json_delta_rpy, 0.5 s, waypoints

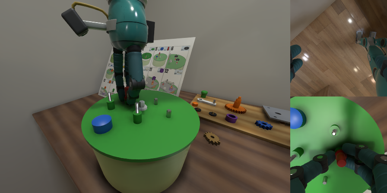R 386 -35 133, 1 4 -100, 98 19 1, 8, tips 0 -12 145, 12 13 146, -12 12 145. L 233 419 302, 1 0 -100, -1 -100 0, 112, tips 0 65 146, 12 -64 147, -12 -64 147. Base. Head -14 24. Camera 198 -22 215, 89 -22 -41, -24 -97 0

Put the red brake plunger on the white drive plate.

{"right": {"position": {"x": 0.1, "y": 0.0, "z": -0.2}, "grip": 0.13, "thumb": {"thumb_x": 0.0, "thumb_y": -5.0, "thumb_z": 0.4}, "index": {"index_x": 0.0, "index_y": 4.8, "index_z": 0.5}, "middle": {"middle_x": 0.0, "middle_y": 4.4, "middle_z": 0.3}}, "left": {"position": {"x": 0.1, "y": 0.0, "z": -0.1}, "thumb": {"thumb_x": 0.0, "thumb_y": 0.9, "thumb_z": 0.2}, "index": {"index_x": 0.0, "index_y": -0.4, "index_z": 0.2}, "middle": {"middle_x": 0.0, "middle_y": -0.4, "middle_z": 0.1}}}
